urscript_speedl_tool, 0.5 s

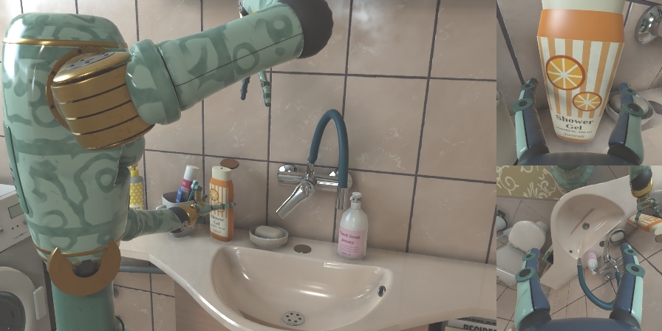R 15 112 861, 0 100 0, -47 0 88, 83, tips 0 -50 96, 0 49 97. L -77 440 1165, 57 0 82, 82 0 -57, 83, tips 0 50 96, 0 -49 97. Camera 560, 0 28 96, 100 -2 0

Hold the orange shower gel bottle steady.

speedl(in_tool([0.000, 0.000, 0.000, 0.00, 0.00, 0.00]), a=5) # right
rq_move(0) # right
set_thumb([0.000, 0.000, 0.000]) # right
set_index([0.000, 0.000, 0.000]) # right
speedl(in_tool([0.002, 0.000, 0.024, 0.00, 0.00, 0.00]), a=5) # left
rq_move(0) # left
set_thumb([0.000, -0.004, 0.000]) # left
set_index([0.000, 0.005, 0.000]) # left
